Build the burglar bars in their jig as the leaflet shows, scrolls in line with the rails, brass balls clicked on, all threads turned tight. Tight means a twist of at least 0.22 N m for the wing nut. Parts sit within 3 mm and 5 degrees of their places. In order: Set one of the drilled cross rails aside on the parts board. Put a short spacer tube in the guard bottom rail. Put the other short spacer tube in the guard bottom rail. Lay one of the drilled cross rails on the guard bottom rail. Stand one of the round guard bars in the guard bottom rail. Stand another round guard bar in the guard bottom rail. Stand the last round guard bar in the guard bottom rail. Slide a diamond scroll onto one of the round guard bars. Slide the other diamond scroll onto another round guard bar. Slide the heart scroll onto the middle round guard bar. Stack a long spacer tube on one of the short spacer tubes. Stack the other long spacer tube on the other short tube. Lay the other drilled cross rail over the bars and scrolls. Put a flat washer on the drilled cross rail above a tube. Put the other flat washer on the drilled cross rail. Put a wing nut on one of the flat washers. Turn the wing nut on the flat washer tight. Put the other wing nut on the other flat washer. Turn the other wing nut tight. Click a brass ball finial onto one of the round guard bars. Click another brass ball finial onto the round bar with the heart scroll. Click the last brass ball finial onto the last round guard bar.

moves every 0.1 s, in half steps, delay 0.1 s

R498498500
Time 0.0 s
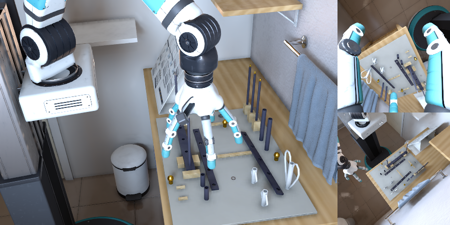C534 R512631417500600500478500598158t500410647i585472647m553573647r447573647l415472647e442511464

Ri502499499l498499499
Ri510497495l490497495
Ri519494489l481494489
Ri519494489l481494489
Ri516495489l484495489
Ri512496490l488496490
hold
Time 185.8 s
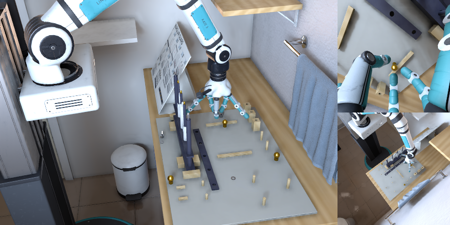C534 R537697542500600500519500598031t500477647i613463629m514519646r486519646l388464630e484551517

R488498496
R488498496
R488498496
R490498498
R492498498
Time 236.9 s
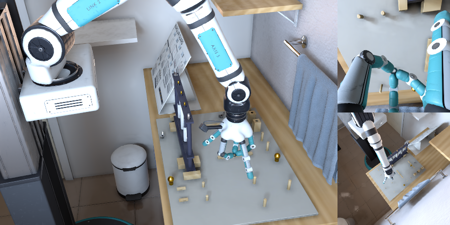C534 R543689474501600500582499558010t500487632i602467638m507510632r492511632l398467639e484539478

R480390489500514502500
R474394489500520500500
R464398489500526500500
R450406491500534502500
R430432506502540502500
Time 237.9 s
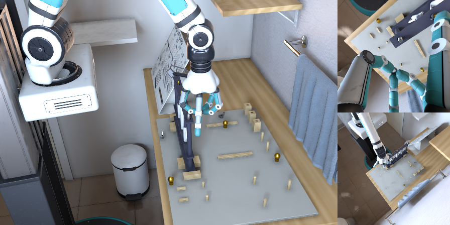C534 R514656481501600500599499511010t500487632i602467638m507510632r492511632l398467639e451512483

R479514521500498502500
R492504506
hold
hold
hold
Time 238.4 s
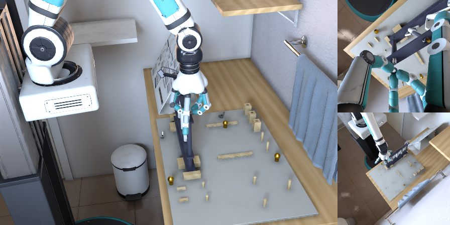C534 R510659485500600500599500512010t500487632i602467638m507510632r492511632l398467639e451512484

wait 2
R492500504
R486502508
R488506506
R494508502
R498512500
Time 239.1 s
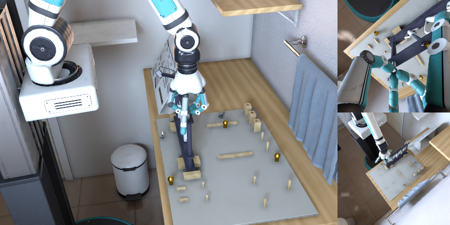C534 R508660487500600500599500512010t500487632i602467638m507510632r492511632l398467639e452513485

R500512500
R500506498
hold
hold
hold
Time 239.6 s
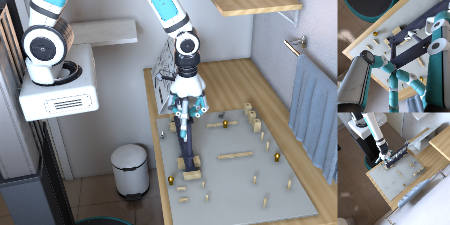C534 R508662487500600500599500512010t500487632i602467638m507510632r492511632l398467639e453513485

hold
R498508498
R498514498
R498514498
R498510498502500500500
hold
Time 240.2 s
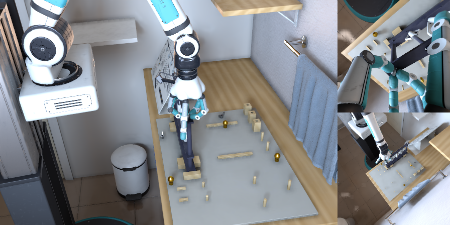C534 R508665487500600500599500512010t500487632i602467638m508510632r492511632l398467639e456515485

R498500498
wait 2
R498500498t500502499m499499499r501499499
Rt500499500m500499500r500499500
Rm500501500r500501500
R498494500m501501500r499501500
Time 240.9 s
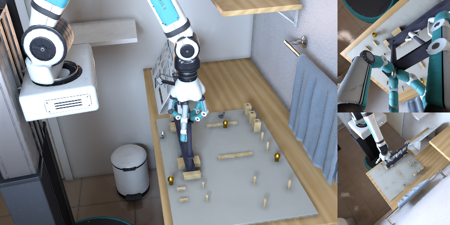C534 R508666487500600501599500512011t500487632i602467638m508510632r492511632l398467639e456515485

R498478500t500498500m501502500r499502500
R500462502t500496500i504499497m503504500r497504500l496498496
R504462516t500493500i506498495m504506500r496505500l493498494
R509472530i505498496l492497494
R515484534i504499496l492498494
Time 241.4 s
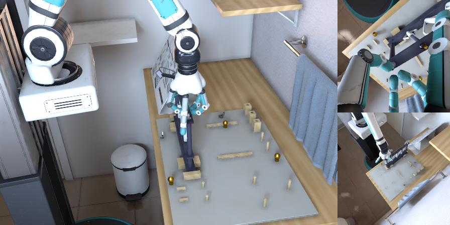C534 R509659489500600501599500512021t500481632i605466636m511515632r489515632l394466635e451512486

R517494530i504499497l495498496
R510498518i504499497
Rl498499498
Ri504499497
Ri504499496
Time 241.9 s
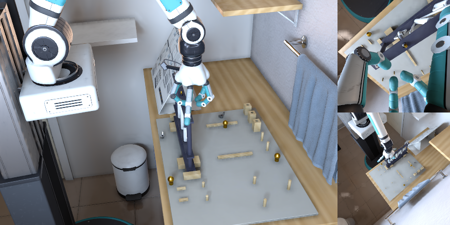C534 R512657495500600501599500512026t500479632i609465632m512517632r488517632l388464630e452513488

Ri503499497
Ri503499497
hold
R498500496
hold
hold
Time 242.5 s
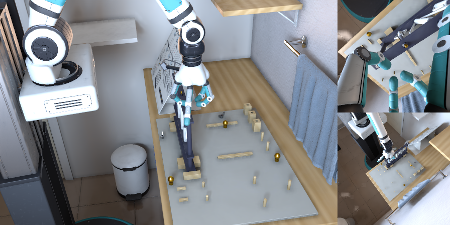C534 R512658495500600501599500512026t500479632i611464631m512517632r488517632l387463629e452513488

hold
Rt500497503m502502503r498503503
Rt500483512m510513511r491513511
Rt500458518m525534518r475535518
Rt500445512m532545513r468545513
Rt500452503m530541504r470542504
Rt500468497m520528497r480528497
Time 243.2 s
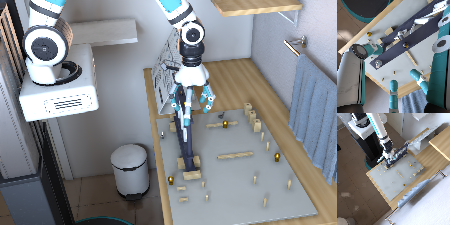C534 R512658495500600501599500512114t500433650i612464630m538552651r462552651l387463629e452513488

Rt500484497m511515496r489515496
hold
Rr498502499
R500492498t500508500i501499499m498497500r502497500
R500482500500502500500t500512500m496494500r504494500
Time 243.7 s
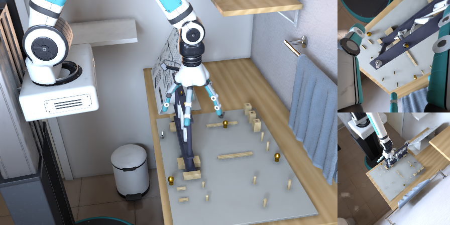C534 R512658495500600501599500512158t500410647i612464630m553573647r447573646l387463629e452513488

R502474502500504500500t500513500m494492500r506492500
R508470504500506500500t500509500m494491500r506491500
R516474508500508500500t500506500m494491500r506491500
R522480513500510500500t500504500m493491500r507491500
R529490519500514500500t500504500m493491500r507491500
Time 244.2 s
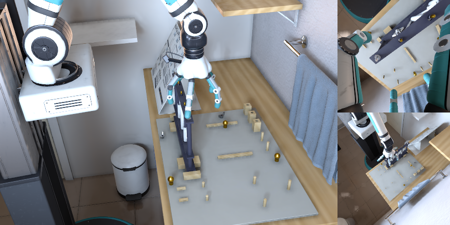C534 R515651496500600501600500506132t500427647i612463630m544560647r456560647l387463629e449511488

R533498525500518500500t500505500m493491500r507491500
R535504529500518500500t500506500m494491500r507491500
R533512531500518500500t500507500m493491500r507491500
R531516531500520500500t500508500m493491500r507490500
R531518529500520498500t500508500m493491500r507490500
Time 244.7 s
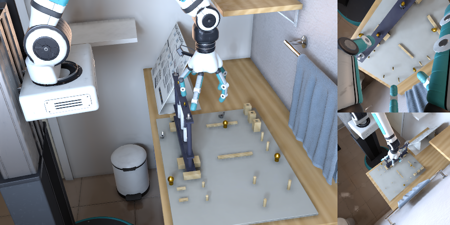C534 R524652505499600500599501490105t500435647i612463630m534547647r466547647l387463629e457516492

R529522531502518498500t500508500m493490500r507490500
R527524531502518500500t500508500m493490500r507490500
R525524531500518500500t500508500m493490500r507490500
R523526531500518500500t500510500m493490500r507490500
R523528531500518498500t500511500m493490500r507490500
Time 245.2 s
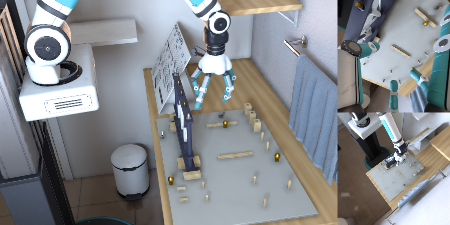C534 R532659514499600500596501472074t500447647i612463630m524534647r476533647l387463629e466522497

R521528531500518498500t500511500m493490500r507490500
R519528532502518500500t500511500m493490500r507490500
R519530534502516500500t500511499m496495499r504495499
R517530534500516498500t500512499m497495499r503496499
R515530532500518498500t500512500
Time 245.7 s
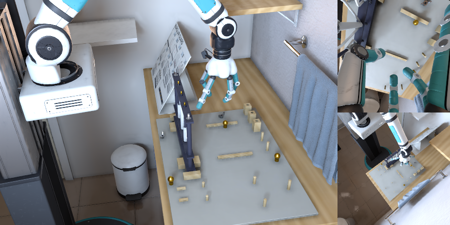C534 R538668523499600500590501456043t500464647i612463630m515521647r485521647l387463629e474530503

R515530532502518500500t500504500m499499500
R515532532502516500500t500502499i499501501m497496499r503496499l501501501
R513532534500516498500t500501500i500500499m499500500r500499500l500500499
R511532534500516498500t500503500i501500499m500501500r499501500l500500499
R509530534500516500500t500503499i499500500m499499499r500499499l501500500
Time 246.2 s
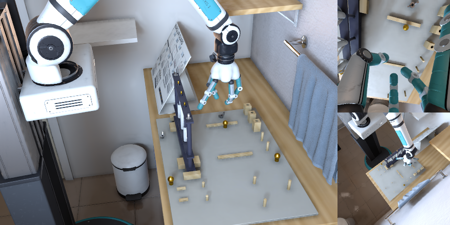C534 R543677533500600500581500442033t500472646i611464630m513518646r487518646l389464630e479539509

R509532532500516500500t500505498i496501504m498496499r502497499l503501503
R509532534502516500500t500502501i501500500m501500501r500500501l499500500
R507532534502516500500t500500501i501500499m501500500r500501500
R507532534500516498500t500503499i499501501m499499499r501498499l503501502
R505534534500516498500t500501500i502499498m501502500r499502500l499500499
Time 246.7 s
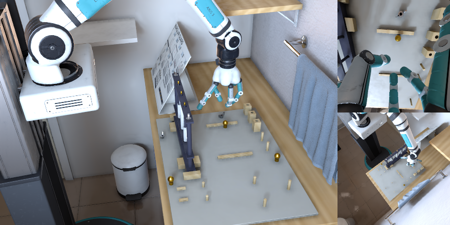C534 R545687543499600500571500430030t500475646i611464631m513518646r487518646l387464629e484549516

R503534534502516500500i502499498m501502501
R503534534502516500500i504499496r499502501
R503532532500516498500
R501532532500514498500
R499532534500514500500
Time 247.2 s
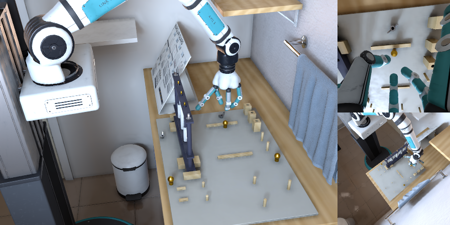C534 R547698554500600500558500419031t500476646i612464630m514519647r486519646l387464629e486559522

R499534534502514500500
R497534534502514500500
R495532532500514500500
R495528530500512498500
R495524526500508498500
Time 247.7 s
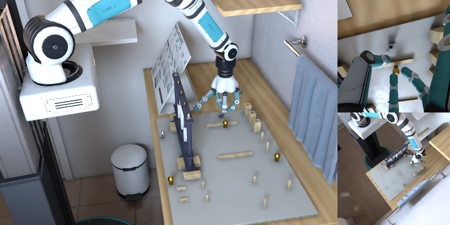C534 R546707564500600500547500412031t500476646i613464629m514519647r486519646l387464629e487569528

R495520520502506500500
R496516512502504500500
R496508508
hold
hold
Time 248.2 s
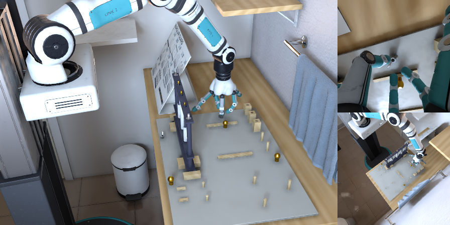C534 R545711568500600500544500410031t500476646i613464629m514519647r486519646l387464629e486573530

hold
hold
R500498498
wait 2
R498514498500498500500t500501500m499499500r500499500
R496532498500494500500t500505500m497496500r502497500
R496534498t500508500m495493500r504494500
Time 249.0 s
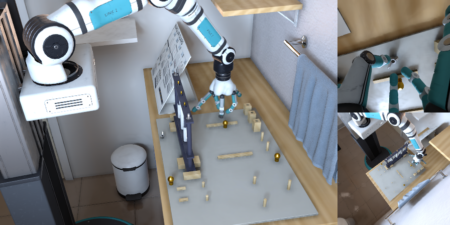C534 R545714568500600500545500411031t500477646i613464629m514519647r486519646l387464629e487577530

R498526498t500510500m494491500r506492500
R500512498t500502499m498498499r501498499l501500501
Rt500506497i496501503m496494497r504495498l504501504
R498500498t500511494i494502505m494492495r506492495l506502505
Rt500513494i494502505m493490495r507490495l506502505
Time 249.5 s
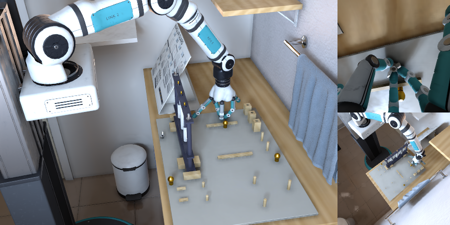C534 R545719568500600500547500412013t500486645i611464631m508511645r491512645l388464630e487580531

Ri494502505m494492495l506502505
Ri494502505l506502505
Ri494502504l506502505
Ri494502504l506502504
R498494498i493502504l506502504
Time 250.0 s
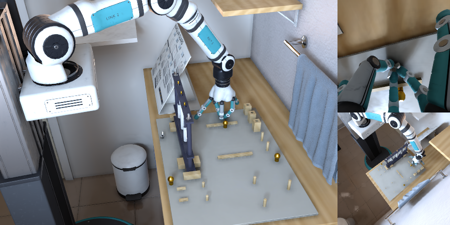C534 R545719568500600500547500412010t500488645i602467638m508510646r492511646l398467638e487580531

R498478494i493502504
R498458488i494502504l505502503
R491438470500484500500i495501503
R487424450500464500500i495501503l504501502
R482418436500448500500i495501503l503501502
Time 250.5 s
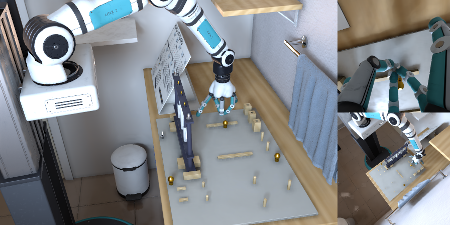C534 R544709563500600500554500416010t500488645i594470643m508510646r492511646l405469642e486566527

R480416432500438500500
R476418431498434500500m494493495l503501501
R474420429498432500500l501500500
R472420429498432502500
R470420429498434502500l502500501
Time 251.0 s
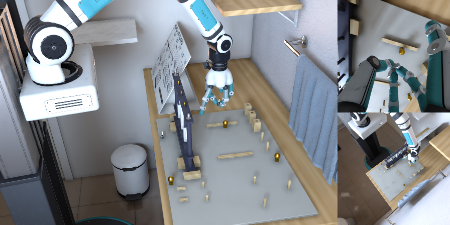C534 R538686545501600501592499462010t500488645i589471645m508510646r492511646l408470644e479542515

R468422427500434502500
R468422427500432500500
R466424429498432500500
R464426429498432500500
R462428429498434502500
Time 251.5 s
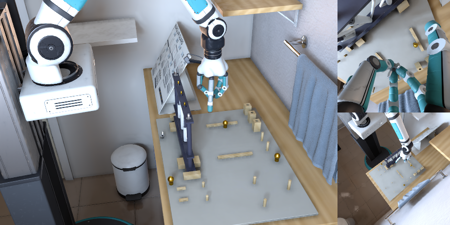C534 R529665525501600501597499525010t500488645i589471645m508510646r492511646l410471645e465523501

R460430431498434502500
R462436435500432500500
R462444437500432500500
R462452441498432500500r507492494
R465458445498432500500
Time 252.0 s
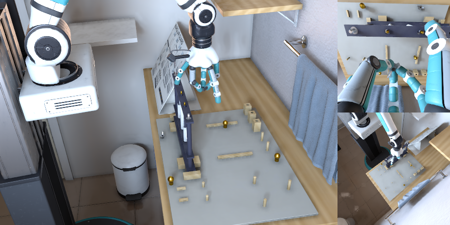C534 R519648508501600501562499578010t500488645i589471645m507510646r492511646l410471645e448511491

R467468453498434502500
R469476457498434502500
R471486463500432500500
R473492469500432500500
R477500473498432500500
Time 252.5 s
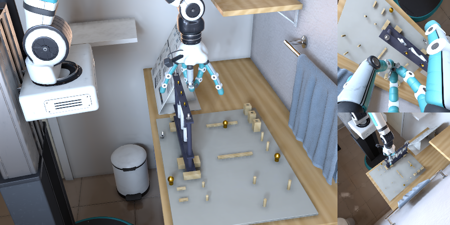C534 R510641496500600501502499600010t500488645i589471645m508510646r492511645l410471645e437507486

R481506476500432500500
R485512480500434500500
R486518482500434500500
R488522486500434500500
R490524490500434500500
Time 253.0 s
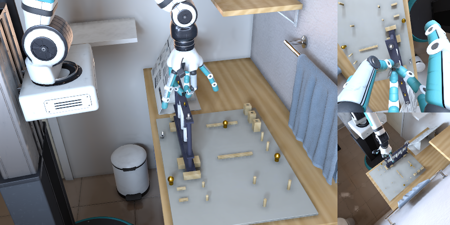C534 R506645491500600501442499581010t500488645i589471645m508510646r492511645l410471645e438507485

R492528492498432498500
R494532494500432498500
R496534496500434500500
R496534496500438500500
R498520498500460500500
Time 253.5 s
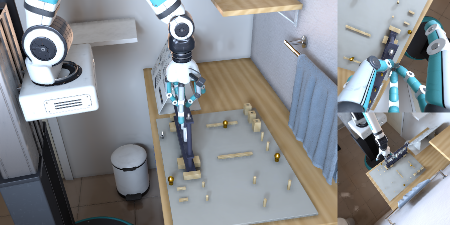C534 R505654489500600500405500530010t500488645i589471645m508510646r492511645l410471645e445510485

hold
R498498498
hold
hold
hold
